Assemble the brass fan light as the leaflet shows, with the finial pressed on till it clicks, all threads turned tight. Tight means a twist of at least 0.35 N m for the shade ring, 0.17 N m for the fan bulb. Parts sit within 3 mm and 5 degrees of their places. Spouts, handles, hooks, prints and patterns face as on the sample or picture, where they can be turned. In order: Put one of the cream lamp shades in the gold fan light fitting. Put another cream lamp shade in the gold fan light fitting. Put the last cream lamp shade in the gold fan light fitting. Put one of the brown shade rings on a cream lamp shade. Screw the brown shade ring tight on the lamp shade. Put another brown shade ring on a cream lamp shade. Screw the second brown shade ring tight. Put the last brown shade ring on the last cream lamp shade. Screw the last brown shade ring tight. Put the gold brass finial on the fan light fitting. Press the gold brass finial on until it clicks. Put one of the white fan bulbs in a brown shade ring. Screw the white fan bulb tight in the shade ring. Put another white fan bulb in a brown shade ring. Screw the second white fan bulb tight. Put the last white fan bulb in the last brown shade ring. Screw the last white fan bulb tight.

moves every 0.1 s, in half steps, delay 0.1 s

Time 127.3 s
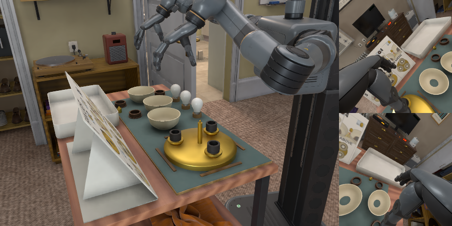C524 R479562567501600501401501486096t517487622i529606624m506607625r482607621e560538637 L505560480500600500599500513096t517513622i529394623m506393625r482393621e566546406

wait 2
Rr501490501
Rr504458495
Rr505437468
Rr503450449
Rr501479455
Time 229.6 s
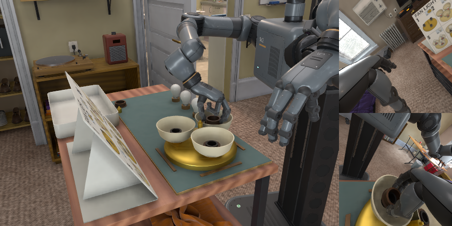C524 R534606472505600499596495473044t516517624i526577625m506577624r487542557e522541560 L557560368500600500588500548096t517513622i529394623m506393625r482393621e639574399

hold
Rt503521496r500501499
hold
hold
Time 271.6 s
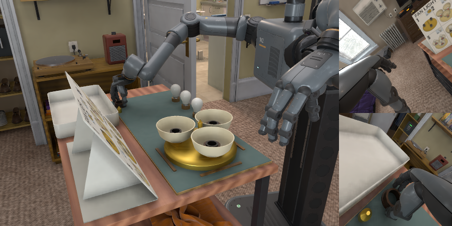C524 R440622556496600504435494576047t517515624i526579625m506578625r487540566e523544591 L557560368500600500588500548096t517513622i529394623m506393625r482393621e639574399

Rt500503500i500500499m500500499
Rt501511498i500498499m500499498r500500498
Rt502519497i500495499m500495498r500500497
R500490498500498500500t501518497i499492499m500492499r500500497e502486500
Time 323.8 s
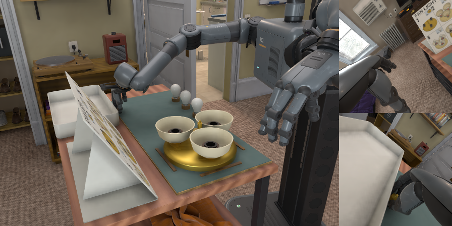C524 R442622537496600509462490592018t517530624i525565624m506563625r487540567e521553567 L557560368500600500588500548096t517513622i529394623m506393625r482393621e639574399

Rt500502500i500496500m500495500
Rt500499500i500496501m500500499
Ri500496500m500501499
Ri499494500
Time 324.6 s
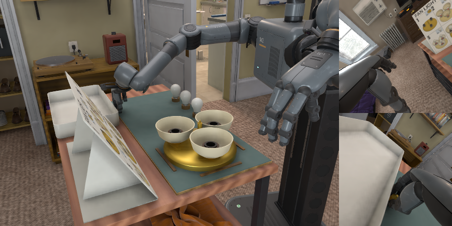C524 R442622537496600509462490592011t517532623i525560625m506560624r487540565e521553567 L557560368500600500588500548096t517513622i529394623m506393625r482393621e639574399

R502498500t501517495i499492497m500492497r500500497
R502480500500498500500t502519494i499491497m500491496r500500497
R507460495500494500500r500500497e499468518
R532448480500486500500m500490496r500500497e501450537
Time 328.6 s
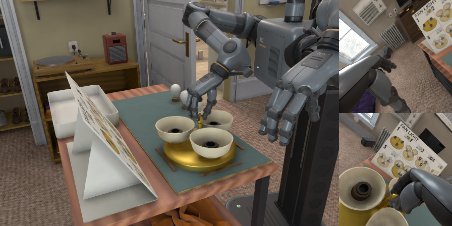C524 R522596455491600496408490463010t517533623i525559624m506559624r486542556e526531553 L557560368500600500588500548096t517513622i529394623m506393625r482393621e639574399

hold
R500504500t504534484i499483493m500481490
R500508500t505537482i499482492m500480489
R500508500i499482492
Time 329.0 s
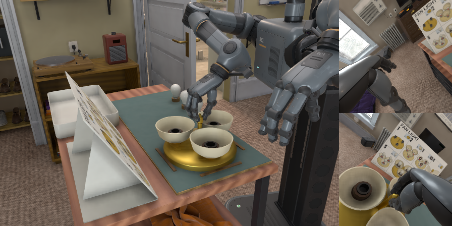C524 R522597455491600496408490463009t517533623i525559624m506559624r486542556e526531553 L557560368500600500588500548096t517513622i529394623m506393625r482393621e639574399

hold
Rt505537481
Rm500480488
hold
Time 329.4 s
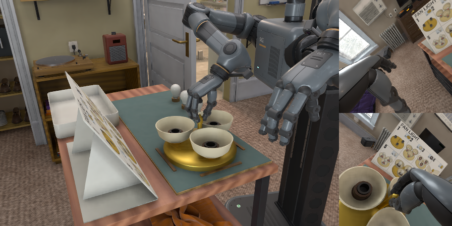C524 R522597455491600496408490463009t517533623i525559624m506559624r486542556e526531553 L557559368500600500588500548096t517513622i529394623m506393625r482393621e639574399

R500508502
R500512502
R500514502
R500518502
R498520500
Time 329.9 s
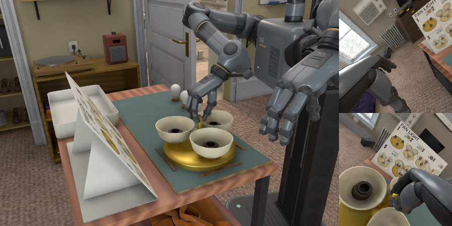C524 R522597455490599496408489463009t517534623i525559624m506559624r486542556e525531553 L557559368500600500588500548096t517513622i529394623m506393625r482393621e639574399

R498522500
hold
Rt505537481i498481492m500482491
hold
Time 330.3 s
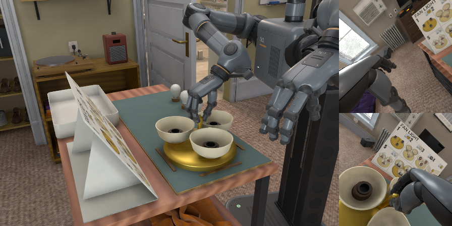C524 R522597455490599496408489463009t517533623i525559624m506559623r486542556e525532552 L557559369500600500588500548096t517513622i529394623m506393625r482393621e639574399

hold
R498512502
R500506502
R498500502e502492500
R498496502
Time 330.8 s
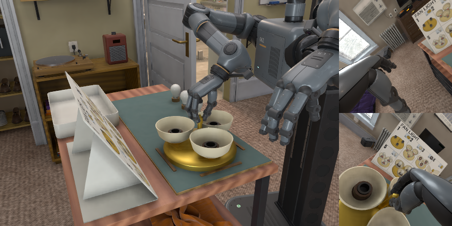C524 R522597455491599496408490463009t517534623i525559624m506560624r486542556e526531553 L557560368500600500588500548096t517513622i529394623m506393625r482393621e639574399

R500496502
hold
hold
hold
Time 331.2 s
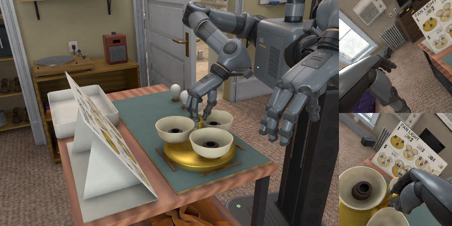C524 R522596455491600496408490463009t517534623i525559624m506560624r486542556e526530553 L557559368500600500588500548096t517513622i529394623m506393625r482393621e639574399

R500492500
R500486500
R500482500
R500484502
R500490502
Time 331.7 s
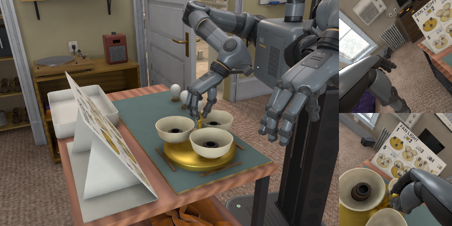C524 R522594455491600496408490463009t517534623i525559624m506560624r486542556e526529553 L557559368500600500588500548096t517513622i529394623m506393625r482393621e639574399

R500498500
R500508500
R500514500
R500516500
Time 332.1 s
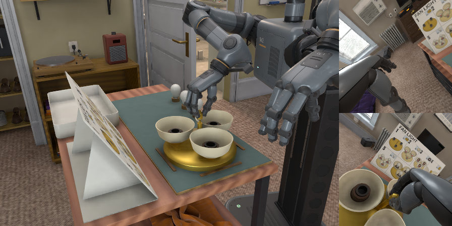C524 R522594455491600496408490463009t517534623i525559624m506560624r486542556e526530553 L557560368500600500588500548096t517513622i529394623m506393625r482393621e639574399

R500514500
R500510500
R500508500
hold
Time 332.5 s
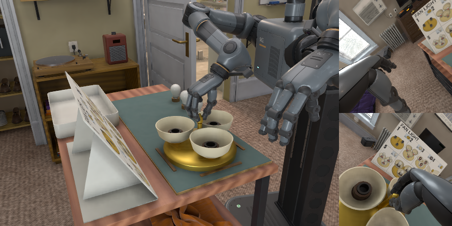C524 R522597455491600496408490463009t517534623i525559624m506560624r486542556e526531553 L557560368500600500588500548096t517513622i529394623m506393625r482393621e639574399

hold
hold
R498500502t502520493i499490497m500490496
Rt500499500i500499500m500499500
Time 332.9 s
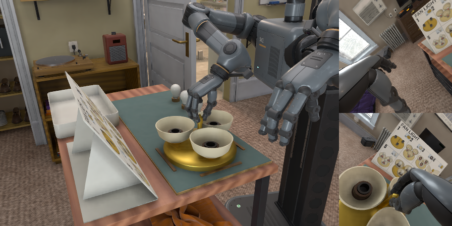C524 R522597455491600496408490463009t517534623i525559624m506560624r486542556e526531553 L557560368500600500588500548096t517513622i529394623m506393625r482393621e639574399

Ri500501500m500501500
Rt500499500i500501500m500502500
Rt500500499i500502500m500502500
Rt500499500i500503500m500503500
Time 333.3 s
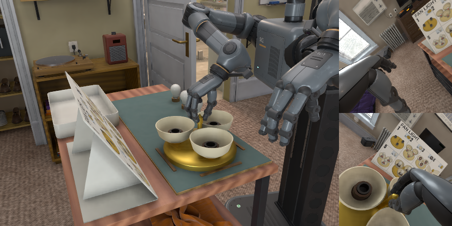C524 R522597455491600496408490463015t517530623i525561625m506562624r486542556e526531553 L557560368500600500588500548096t517513622i529394623m506393625r482393621e639574399

Rt500494500i501507500m500506500r500499504
Rt500494500r500498506
Rt500496500i500503500r500498507
Rt500499500r500499506
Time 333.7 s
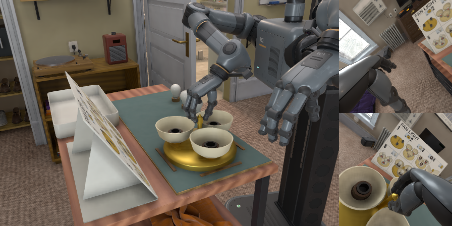C524 R522597456491600496408490463026t517525623i525568625m506567624r487541561e526531553 L557560368500600500588500548096t517513622i529394623m506393625r482393621e639574399

R500500500r500500504
Rt500501500
R500498500r500500501
R500496500
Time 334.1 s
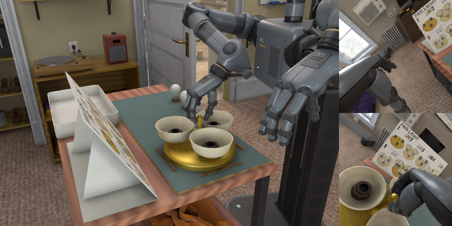C524 R522597455491600496408490463026t517525623i525568625m506568625r487540566e526531553 L557560368500600500588500548096t517513622i529394623m506393625r482393621e639574399

R500490500
R500484500
R500484500
hold
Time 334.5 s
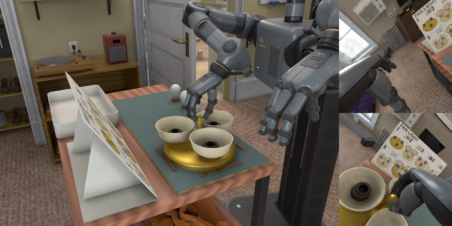C524 R522594455491600496408490463026t517526623i525568625m506568625r487540566e526530553 L557560368500600500588500548096t517513622i529394623m506393625r482393621e639574399

hold
hold
Rt500504500i499494500m500495500
hold
Ri499494500m500495500
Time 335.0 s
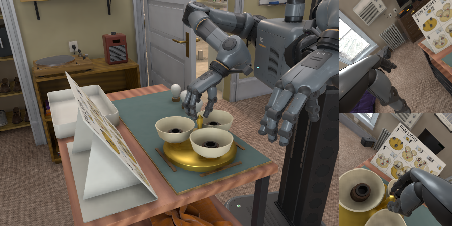C524 R522594455491600496408490463021t517527623i525565625m506565625r487540566e526530553 L557560368500600500588500548096t517513622i529394623m506393625r482393621e639574399

Rt500503501i499494500m500495500
Rt500503501i499494500m500495500
Rt500504500i499493500m500495500
Rt500506500i499493500m500495500
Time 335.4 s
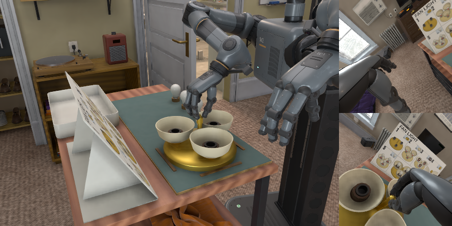C524 R522594455491600496408490463011t517531624i524557625m506559625r487540566e526530553 L557560368500600500588500548096t517513622i529394623m506393625r482393621e639574399

Rt500501499i500498499m500495500
Rt500502500i500497499m500499500
Rt501509497i499493497m500497498
Rr500500498
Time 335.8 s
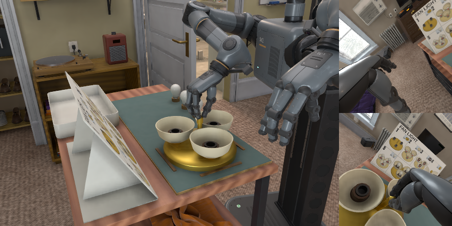C524 R522594455491600496408490463007t517532624i524555625m506556625r487540566e526530553 L557560368500600500588500548096t517513622i529394623m506393625r482393621e639574399

Ri499494498
Rm500496498
Rr500501499
hold
hold
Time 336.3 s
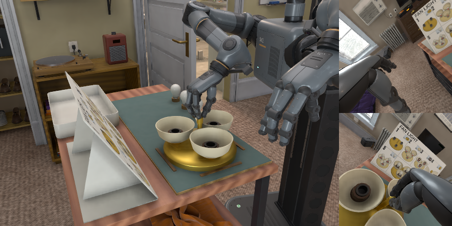C524 R522594455491600496408490463005t517534623i524553625m506556625r487541564e526530553 L557560368500600500588500548096t517513622i529394623m506393625r482393621e639574399

R500510500
R500518500e500500498
R502524502
R500532502
